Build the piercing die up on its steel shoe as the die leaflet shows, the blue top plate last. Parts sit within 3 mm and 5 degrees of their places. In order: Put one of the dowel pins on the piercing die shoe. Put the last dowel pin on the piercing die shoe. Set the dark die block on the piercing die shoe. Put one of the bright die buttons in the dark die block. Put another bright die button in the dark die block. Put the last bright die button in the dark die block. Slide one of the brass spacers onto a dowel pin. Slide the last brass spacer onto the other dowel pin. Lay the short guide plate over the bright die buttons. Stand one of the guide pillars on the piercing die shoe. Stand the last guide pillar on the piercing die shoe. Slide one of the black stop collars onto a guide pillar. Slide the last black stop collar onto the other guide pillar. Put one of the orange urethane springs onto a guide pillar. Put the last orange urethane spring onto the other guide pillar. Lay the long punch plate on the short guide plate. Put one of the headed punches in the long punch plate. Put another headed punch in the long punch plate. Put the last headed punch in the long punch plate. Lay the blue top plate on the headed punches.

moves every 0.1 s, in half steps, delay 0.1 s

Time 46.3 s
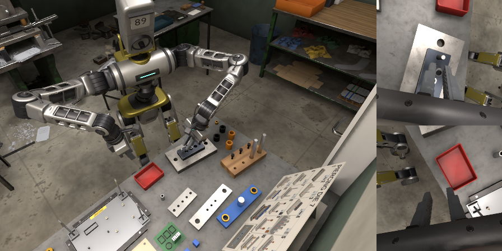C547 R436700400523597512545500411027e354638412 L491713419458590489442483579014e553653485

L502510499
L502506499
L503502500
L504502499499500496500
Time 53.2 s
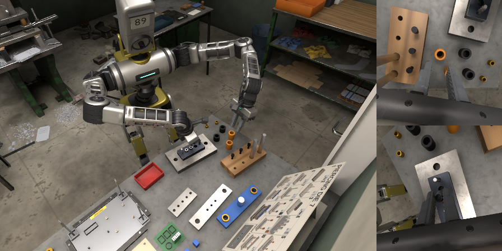C547 R503709426527591532545517413015e418640404 L547700434478597486446500584027e563647513

R501526502
hold
hold
hold
hold
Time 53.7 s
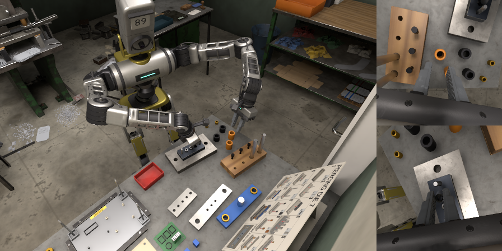C547 R503712427528591532545517413015e419641404 L547700434478597486446500584027e563647513

hold
R498508501
R498516501502498499500
R500514500
R500508497
R500504497
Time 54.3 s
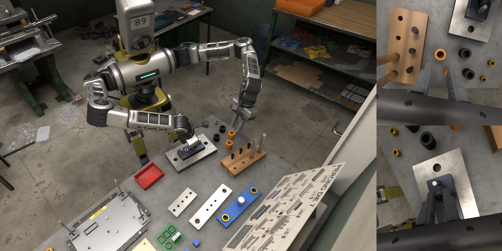C547 R503715427528590533546518413015e419643403 L547700434478597486446500584027e563647513

R500504497
R500504497496500501500
R499502498491500502500
R498504501483502504500
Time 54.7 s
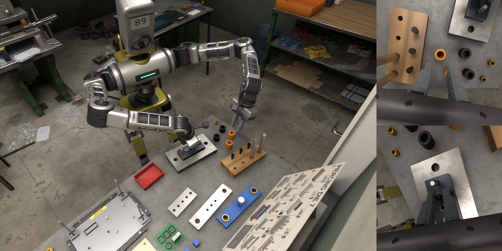C547 R503716426527591530546515413015e420642404 L547700434478597486446500584027e563647513

R501502504475500505500
R501502504475500505500
R501504504478500505500
R501504504487500503500
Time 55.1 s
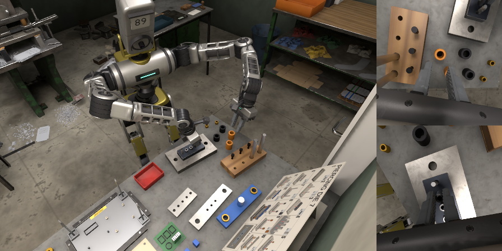C547 R503716427524596516546503411014e425634409 L547700434478597486446500584027e563647513

hold
hold
R500510500
R500518500
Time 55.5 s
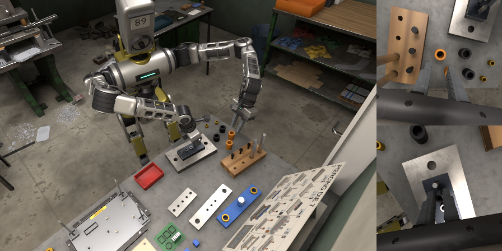C547 R503717427524596512546500411014e426634410 L547700434478597486446500584027e563647513

R500518500
R500512500500500500513
R500506500
hold
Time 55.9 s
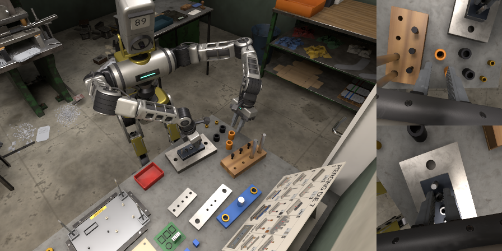C547 R503720427523596512546500411027e427635409 L547700434478597486446500584027e563647513

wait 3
R500498500
R500486500
R500470500
R500450500
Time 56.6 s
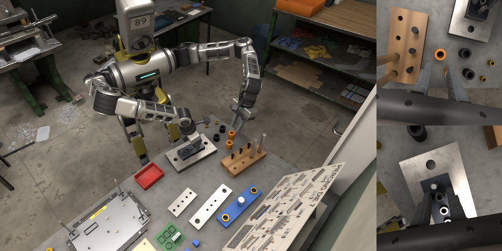C547 R503718427523596512546500411027e426634409 L547700434478597486446500584027e563647513

R500438500
R500446500e489470509
R500464500e494478508
R500482500
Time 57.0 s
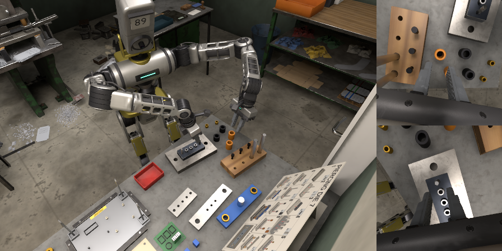C547 R503707427524596512546500411027e423628411 L547700434478597486446500584027e563647513

hold
hold
hold
B500500504
B500500515
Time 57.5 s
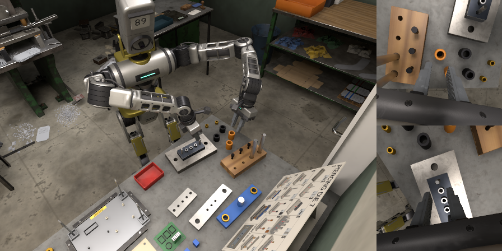C547 R503706427523596512546500411027e423628411 L547700434478597486446500584027e563647514

B500500531
R501500502 L503500503 B500500547
R503500503 B500500559
B500500566
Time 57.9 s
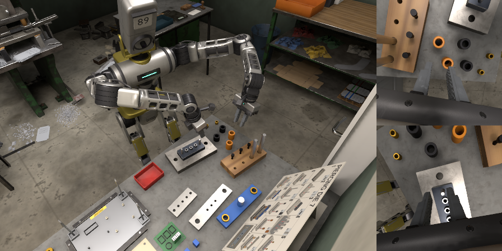C547 R512706435522596515555500417027e436628410 L555700446480597484437500578027e561647531

B500500568
B500500566
B500500559
B500500548
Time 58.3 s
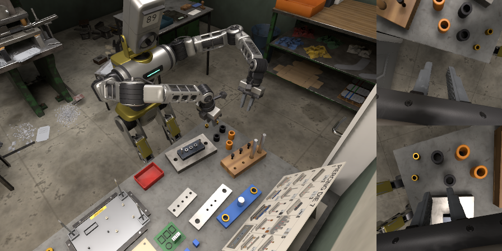C547 R525706452518596519571500429027e456628412 L565700472483596480423500564027e554647555

B500500534
R499500498 B500500518
L500500497
R499500496
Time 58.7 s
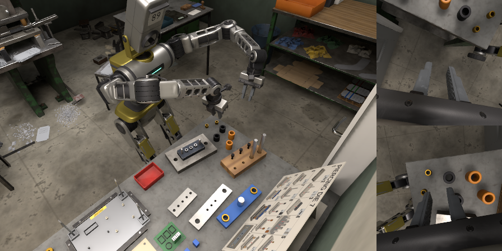C547 R530706460517597520577500436027e462628414 L568700483485596478418500557027e551647563

L499500498
R500500500
L500500500
hold
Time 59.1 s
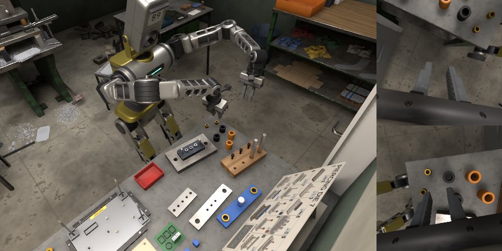C547 R529706460517596520577500436027e462628414 L568700483485597479418500557027e551647562

hold
R492508506500512500515 L500500500500496500500
R482516513500528500500 L499498498500494500500
R471526522500544500500
R465536527500556500500 L500500500500498500500
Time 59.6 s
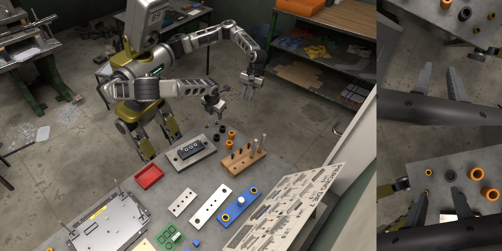C547 R527708462520596518567500425042e462624417 L568700483486597478416500555027e551647562

R463554528498558501500
R468566524498552501500
R477562514500534500500
R490546506502516499500
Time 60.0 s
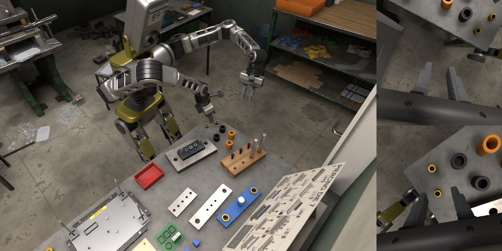C547 R520720467524597508533500406042e466617431 L568700483486597478416500554027e551647562

R496524501
R500508500
hold
hold
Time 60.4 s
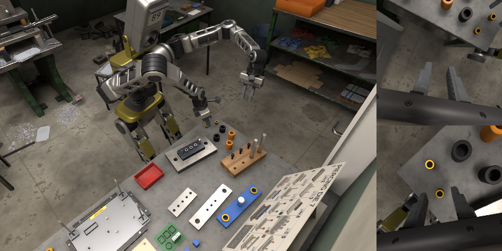C547 R519725467525596508529500404042e468618433 L568700483486597478416500554027e551647562

R500518500e509518490
R498536501500500503500e518532487
R498534501e516530492
R500520500e509518495
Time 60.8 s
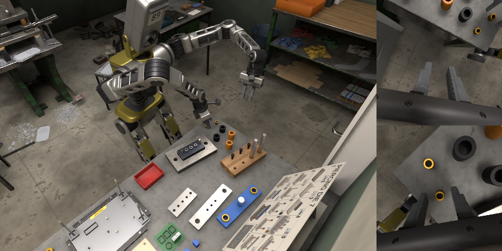C547 R519730468524597508529500404042e470623432 L568700483486597478416500554027e551647563

R500510500e503508497
Re502502499
hold
R500500500500500500466
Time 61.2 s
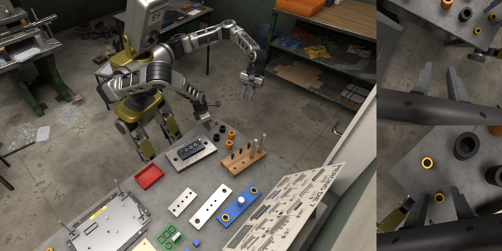C547 R519732468524597508529500404042e471624431 L568700483486597478416500554027e551647563

R500500500
hold
hold
R499496498
R495478494e485494476
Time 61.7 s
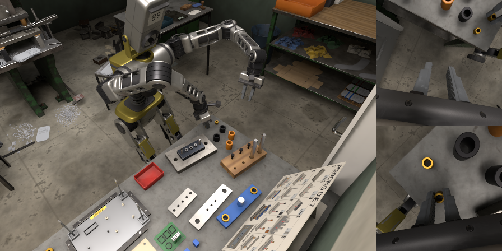C547 R519732468524597508529500404016e471624431 L568700483486597478416500554027e551647563

R490458485500498500500e470490455
R474452456500494500500e450482437
R457454429500492500500
R448458416500492500500
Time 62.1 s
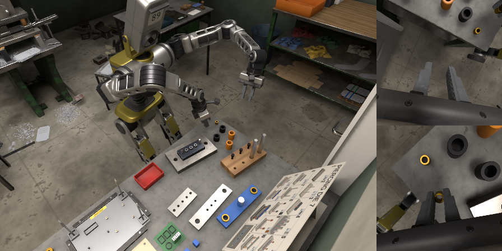C547 R515723461524597508532500405016e460620418 L568700483486596478416500554027e551647563

R447464414500492500500
R447466414500492500500e400514411
R447464414500492500500e388542403
R445466413500492503500e383556413
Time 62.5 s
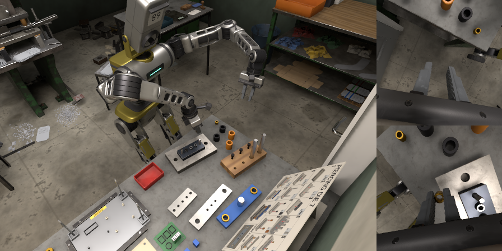C547 R503715442524596510538500407016e438622399 L568700483486596478416500554027e551647563

R445466413500492503500e385548437
R447466414498490501500e388550453
R449470417500492500500e398542471
R463498440500494500500e436530486
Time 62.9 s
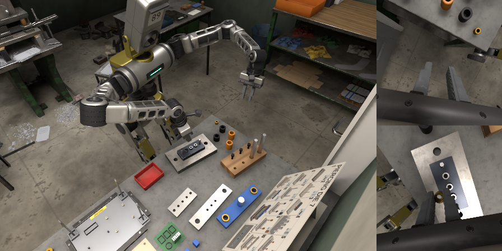C547 R491707424523597512544500410016e413633388 L568700483486596478416500554027e551647563

R482522469e474526491
R495520488e498522494
hold
R500500500
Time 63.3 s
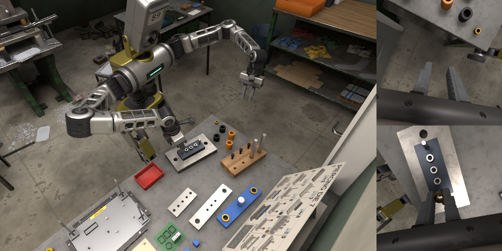C547 R487709417523597512546500411016e409637387 L568700483486597478416500554027e551647563

hold
R500502500
R500506500
R498512501
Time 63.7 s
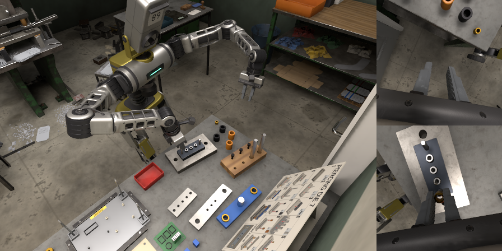C547 R487710417523597512546500411016e409637387 L568700483486597478416500554027e551647563

R498512501
R500510500
R500508500
R500508500
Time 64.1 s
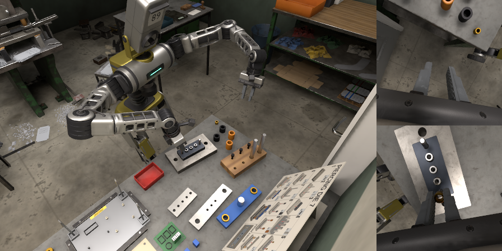C547 R487712417523597512546500411016e410638386 L568700483486597478416500554027e551647563

hold
R500502500
hold
hold
R500520500 L482512494500500500515
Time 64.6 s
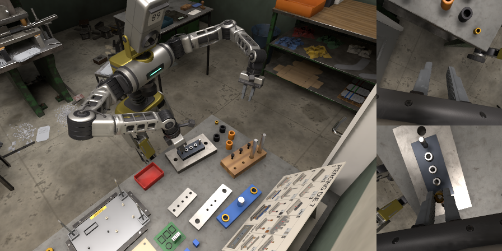C547 R487713417523597512546500411016e410639386 L568700483486597478416500554027e551647563

R500536500e510526494 L461526488
R500536500e506530492 L439542483
R500524500500500500513 L425550479
L417556475
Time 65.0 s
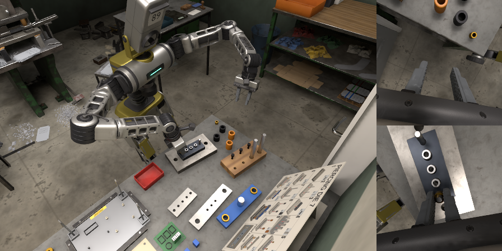C547 R487720417523597512546500411016e411643385 L558707480486597478416500554042e551649562

R500502500 L416556474
L415556477
R500496500 L420554478
R500476500 L435542481e505504462
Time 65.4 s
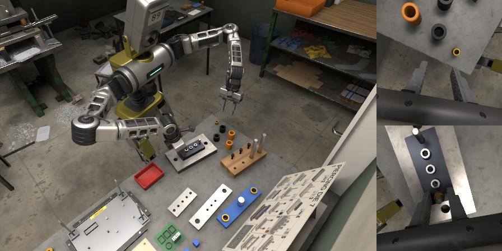C547 R487720417523597512546500411029e411643385 L539719474486597478416500554042e553652556

R501454494 L454528486
R501440470500494500500 L476514494
R501442442500488500540
R501474416500484500540
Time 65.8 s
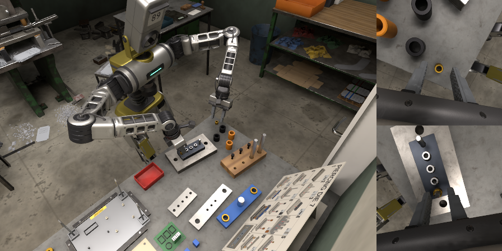C547 R487710413522597513548500412029e406641386 L531725472486597478416500554042e554652552

R499510402500482500540
R499530396500482500516
R499534396498482501500e509518495
R499532399498480501500e517514496
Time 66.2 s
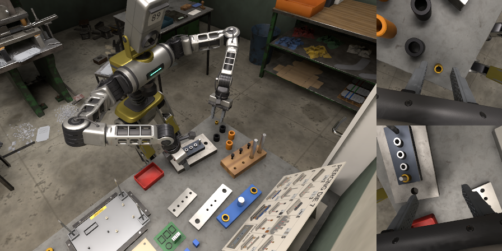C547 R487712392521597516559501419078e405646385 L531725472486597478416500554042e554652552

R501532398500480500500e525518495
R501534398499482498500e535520495
R499536405499482498500
R500540435497488500500
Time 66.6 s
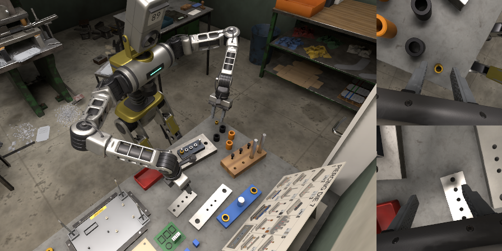C547 R487719370518597519570501429078e412651384 L531725472486597478416500554042e554652552

R500542466498494501500
R500526487
R500508497
hold
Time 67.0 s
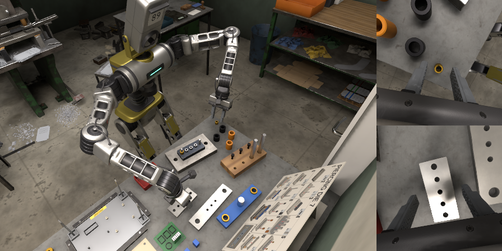C547 R487726363517597519573501432078e415654383 L531725472486597478416500554042e554652552

hold
L500520500
L498538501
L500534503
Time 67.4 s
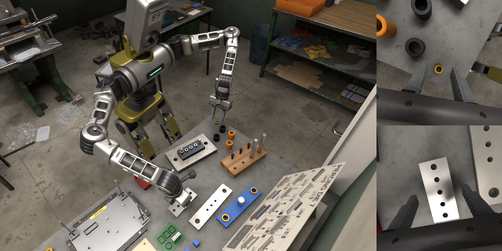C547 R487726363517597519573501432078e415654383 L531728472486597478416500554042e554654551

L500522500
L500510500
hold
hold
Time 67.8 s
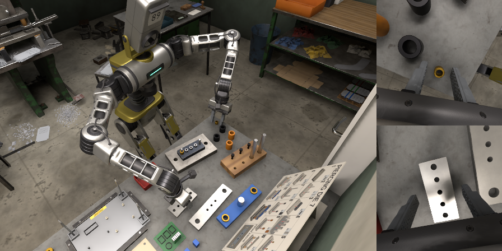C547 R487726363517597519573501432078e415653383 L531732472486597478416500554042e554655551

L500500500502500499466
hold
hold
hold
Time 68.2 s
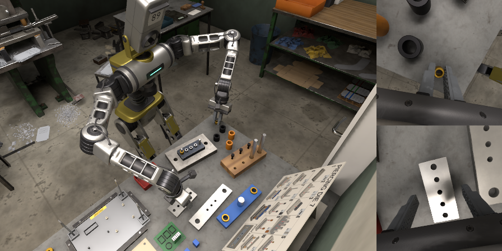C547 R487726363517597519573501432078e415653383 L531732472486597479416500554016e554655550

L500496500
L497482497
L494464490500502500500
L482454466500504500500
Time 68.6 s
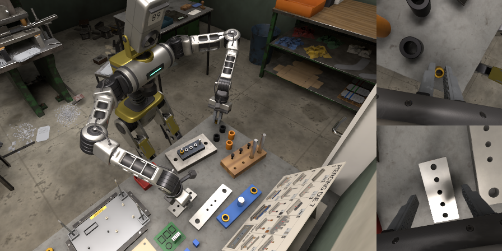C547 R487726363517597519573501432078e415653383 L530728471486597479416500555016e554653550

L467452442500508500500
L458456428500508500500
L457460424500508500500e490476420
R500500500 L457462424498510501500e485478419
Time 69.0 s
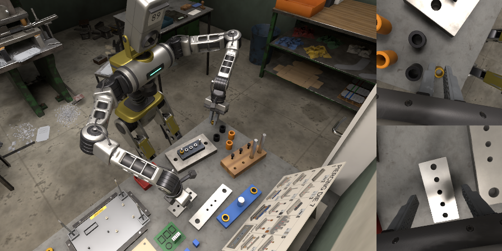C547 R487726363517597519573501432078e415653383 L522718457485597480420500559016e553649535

L456462422498510501500
L456462422500508500500
L456464422499508498500
L457466424497508500500
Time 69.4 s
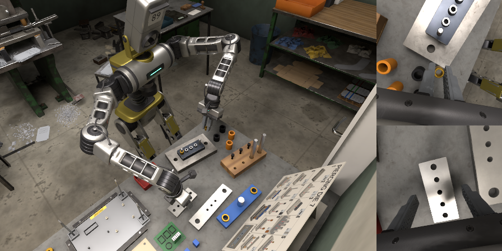C547 R487726363517597519573501432078e415654383 L513710440483597481424500565016e547646517

L460472430498508501500
L473498452500506500500
L488522479
L498520494
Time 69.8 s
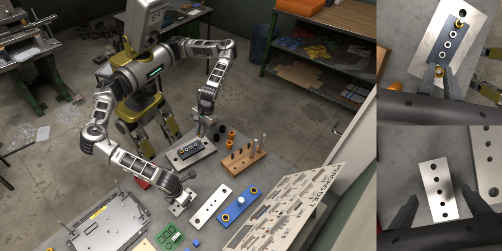C547 R487726363517597519573501432078e415654383 L506709429483597482427500568016e542646506

hold
hold
hold
L500506500
L500510500
